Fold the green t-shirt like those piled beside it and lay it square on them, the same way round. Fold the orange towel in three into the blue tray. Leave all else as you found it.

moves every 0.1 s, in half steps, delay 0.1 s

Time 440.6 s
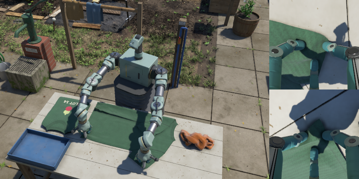C543 R413877533500600500475500597035t500477646i524513646m477513646e422811603 L520877473499600498496498400040t500527647i525486646m475486647e544814541

R505502511t500504500i497499500m504498500 L500502517t500495500i496501500m504502500
R505504511t500505500i496499500m504498500 L502502516t500495500i496501500m504502500
R504502512m503498500 L502502516t500495500i496502500m504502500
R504502509t500504500i497499501m503498500 L503502515t500495500i496502500m504502500
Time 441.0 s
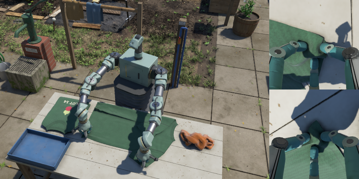C543 R413877534500600500475500597026t500483646i520511646m481511646e420811604 L520877474500600500495500400029t500521646i521488646m480489646e542814542

R504504509t500505500i497499501m503498500 L502502513t500495500i496502500m504502500
R504504509t500505500i497499501m503498501 L502502513t500496500m504502500
R505504511t500505500i496498500m504498500 L500502514t500496500i496502500m504502500
R505504511t500505500i496498500m504498500 Lt500496500m504502500
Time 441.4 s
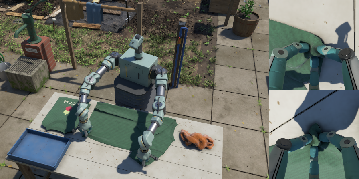C543 R414877534500600500475500597018t500487647i517509646m484509647e418810605 L520877475500600500495500400019t500515646i517491646m484491646e547813541

R504504509t500505500i496498500m504498500 L501502512t500496500i496502500m504502500
R504502509t500506499i496498500m504498500 Lt500496500m504502500
R504504509t500506499i496498500m504497500 L501504509t500496500i496502500m504502500
R505504511t500501499i496498500m505497500 L501504509t500496500m504502500
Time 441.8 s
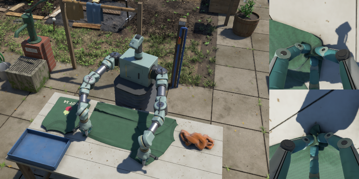C543 R415877535500600500475500597010t500491647i514508647m487508647e417810605 L520877476500600500495500400010t500510646i514493646m488493646e549813541

Ri495498500m505496500 L501502509t500496500i496502500m504502500
Ri495497500m505496499 Lt500495500i496502500m505502500
Ri495497500m502499499 Lt500500499i495502500m506503500
R501504504i498499499m503498499 Lt500500499i495503500m502501499
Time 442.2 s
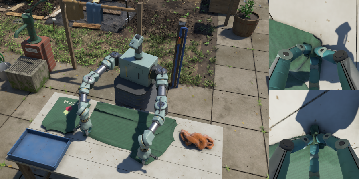C543 R415877536500600500475500597007t500490648i511506648m490506648e416809606 L520876476500600500495500400007t500509648i512493647m489494648e550813541

Rt500515492i483491489m518489489 Li494503499
Rt500526483i470483475m532482474 Li493504499
Rt500534475i462479463m539478461 Lt500492496i490506494m512506494
Lt500480488i476514481m527515481
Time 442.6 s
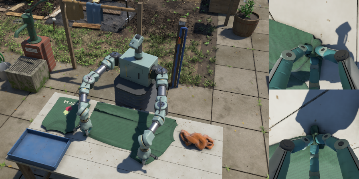C543 R415877536500600500475500597004t500491647i510505646m492506647e416809606 L520876477500600500495500400006t500510647i509495648m489494648e550813541

Rt500532476i463479464m537478462 L501504504t500470478i465520465m538521465
Lt500468476i463522461m539522461
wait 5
R499502506
hold
hold
hold
hold
Rm536477463
hold
L501498509
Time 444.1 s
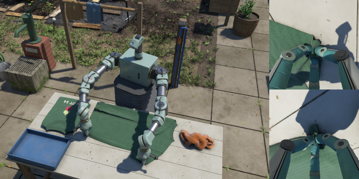C543 R415877535500600500475500597003t500492646i510505646m493507646e416809606 L520877476500600500495500400003t500509646i508495647m491495647e550813541

L502494513497498500500
R499500506497500500500 L505486521496498501500
R500498507496500501500 L506474530494500502500
L509464537494500502500
